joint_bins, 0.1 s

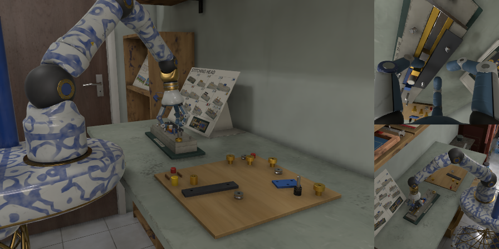R joints -36 43 -1 89 -7 47 44, 508 284 56, 8 -6 -99, 99 -7 9, 42, tips 0 -34 136, 24 16 131, -20 14 132. Torso joints 588. Base. Camera 39 -784 351, 42 87 -24, 90 -44 -1

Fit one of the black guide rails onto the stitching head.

129 124 128 128 128 132 126 83 128 128 128 129 128 128 127 128 128 128 128 128 128
